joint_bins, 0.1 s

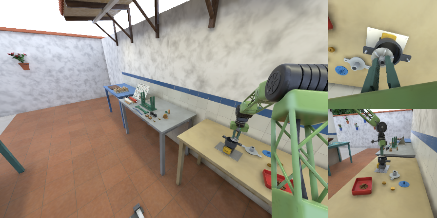R joints -11 41 91 -1 48 1, 905 168 148, 0 -1 -100, -20 98 -1, 16. Torso joints 587. Base. Camera 15 247 740, 74 51 -43, 57 -82 0

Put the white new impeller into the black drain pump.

128 129 129 128 126 128 31 128 128 128 128
